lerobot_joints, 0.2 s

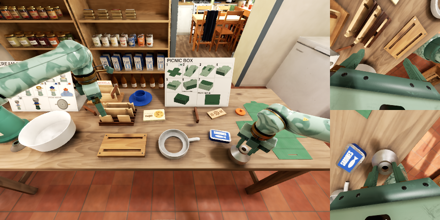R joints 79 69 -94 112 -129 85 64, 409 -349 69, 0 1 -100, -70 -72 0, 39. L joints 92 46 -82 87 125 -116 19, 541 279 210, -1 0 -100, -87 -49 0, 110. Torso joints 320. Base. Head 0 46. Camera 154 0 577, 70 0 -72, 0 -100 0
{"right_j1.pos": 78.8, "right_j2.pos": 69.3, "right_j3.pos": -94.4, "right_j4.pos": 111.8, "right_j5.pos": -129.4, "right_j6.pos": 85.5, "right_j7.pos": 64.4, "right_grip.pos": 35, "left_j1.pos": 92.3, "left_j2.pos": 45.7, "left_j3.pos": -82.0, "left_j4.pos": 87.1, "left_j5.pos": 124.7, "left_j6.pos": -115.8, "left_j7.pos": 19.2, "left_grip.pos": 100, "t1.pos": 320.1, "forward.pos": 0.0, "left.pos": 0.0, "turn_left.pos": 0.0, "pan.pos": 0.1, "tilt.pos": 45.9}

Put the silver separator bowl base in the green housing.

{"right_j1.pos": 79.0, "right_j2.pos": 69.4, "right_j3.pos": -94.3, "right_j4.pos": 112.1, "right_j5.pos": -129.4, "right_j6.pos": 85.9, "right_j7.pos": 64.2, "right_grip.pos": 0, "left_j1.pos": 92.3, "left_j2.pos": 46.1, "left_j3.pos": -82.0, "left_j4.pos": 87.8, "left_j5.pos": 124.7, "left_j6.pos": -115.8, "left_j7.pos": 19.2, "left_grip.pos": 100, "t1.pos": 320.0, "forward.pos": 0.1, "left.pos": 0.1, "turn_left.pos": 0.0, "pan.pos": 0.1, "tilt.pos": 45.9}
